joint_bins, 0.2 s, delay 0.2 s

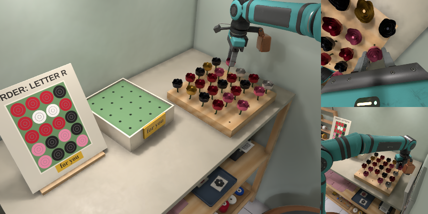R joints 19 8 95 3 75 110, 709 -213 908, 3 5 -100, 76 -65 0, 40. Camera 71 706 1515, 60 -50 -63, -63 -77 1

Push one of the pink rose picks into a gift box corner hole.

118 124 122 128 137 137 85
